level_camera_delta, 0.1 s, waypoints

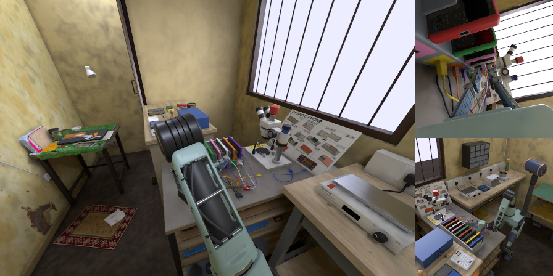R 96 478 611, 62 0 78, -1 -100 0, 20. Base. Camera 1391, 0 48 88, 100 0 0

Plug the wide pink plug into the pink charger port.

R470500460499500501500 B500500500
